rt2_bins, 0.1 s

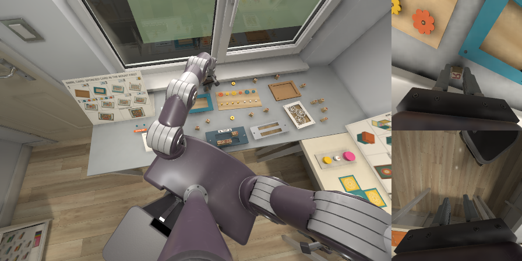R 59 -455 127, 0 0 -100, 50 87 0, 32. L 590 278 19, -1 0 -100, -82 58 1, 32. Base. Camera -10 27 815, 31 18 -93, 50 -87 0

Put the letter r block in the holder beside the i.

0 128 128 128 128 128 128 169 128 128 128 128 128 128 169 128 128 128
